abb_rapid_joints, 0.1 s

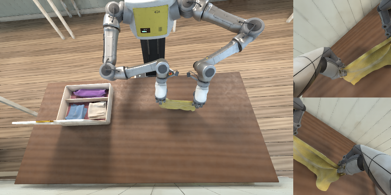R joints 64 21 -68 110 32 -107 97, 597 48 138, -1 0 -100, 98 -17 -2, 0, tips 17 45 136, 27 55 136, 6 56 136, -11 52 132. L joints 62 70 -75 122 44 -59 69, 630 247 135, -2 0 -100, -98 18 2, 0, tips 17 -43 135, 24 -56 136, 6 -55 136, -11 -52 131. Torso joints 716. Base. Camera 997 13 999, -44 -7 -89, 1 100 -9
T_ROB_R: MoveAbsJ [64.2,21.1,-68.0,110.1,32.0,-106.6,97.5], vmax, fine, tool0;
T_ROB_R: g_MoveTo 0.0;
T_ROB_R: Set_thumb [17.4,44.7,135.8];
T_ROB_R: Set_index [27.3,55.4,136.2];
T_ROB_R: Set_middle [6.0,55.9,135.7];
T_ROB_R: Set_ring [-11.4,51.7,131.6];
T_ROB_L: MoveAbsJ [61.5,70.3,-75.0,122.1,43.9,-58.7,69.3], vmax, fine, tool0;
T_ROB_L: g_MoveTo 0.0;
T_ROB_L: Set_thumb [17.3,-43.4,135.3];
T_ROB_L: Set_index [24.3,-55.8,136.2];
T_ROB_L: Set_middle [5.8,-54.5,135.6];
T_ROB_L: Set_ring [-11.4,-51.6,131.4];
Set_torso [715.5];
Set_base [0.0,0.0,0.0];

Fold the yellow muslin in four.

T_ROB_R: MoveAbsJ [64.4,24.4,-66.0,111.0,33.4,-105.1,94.5], vmax, fine, tool0;
T_ROB_R: Set_thumb [20.2,71.4,125.1];
T_ROB_R: Set_index [21.5,39.8,129.5];
T_ROB_R: Set_middle [5.7,49.8,132.6];
T_ROB_R: Set_ring [-11.4,52.3,131.4];
T_ROB_L: MoveAbsJ [64.4,67.0,-74.7,120.8,45.5,-62.4,70.3], vmax, fine, tool0;
T_ROB_L: Set_thumb [20.2,-68.9,125.2];
T_ROB_L: Set_index [21.3,-40.0,129.6];
T_ROB_L: Set_middle [5.6,-48.0,132.4];
T_ROB_L: Set_ring [-11.4,-52.3,131.3];
Set_torso [717.3];
Set_base [0.0,-0.1,0.0];
